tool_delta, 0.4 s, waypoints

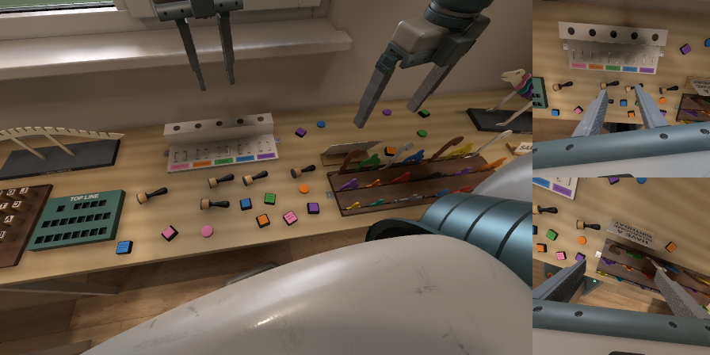R 258 294 343, 0 100 0, 94 0 35, 128. L -105 252 396, 0 100 0, 93 0 36, 50. Base. Camera 547, 0 85 53, 100 0 0

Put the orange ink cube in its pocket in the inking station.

R499500500500500500500 L362511609499500497500
